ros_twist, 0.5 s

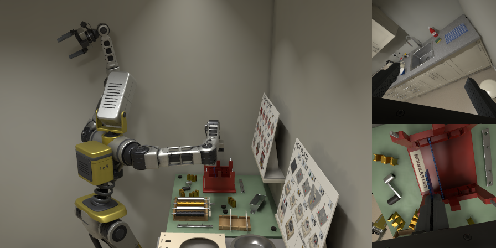R 499 -246 1016, 4 5 -100, 69 -73 -1, 2. L -21 277 1624, -78 47 -42, 59 31 -75, 110. Base. Camera -906 -1544 1806, 65 70 -29, 73 -68 -1

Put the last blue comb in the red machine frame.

right_twist: {linear: {x: 0.058, y: 0.086, z: -0.051}, angular: {x: 0.03, y: -0.02, z: 0.02}}
right_gripper: {position: 0.000}
left_twist: {linear: {x: 0.000, y: 0.000, z: 0.000}, angular: {x: 0.00, y: 0.00, z: 0.00}}
left_gripper: {position: 0.110}
cmd_vel: {linear: {x: 0.000, y: 0.000}, angular: {z: 0.000}}
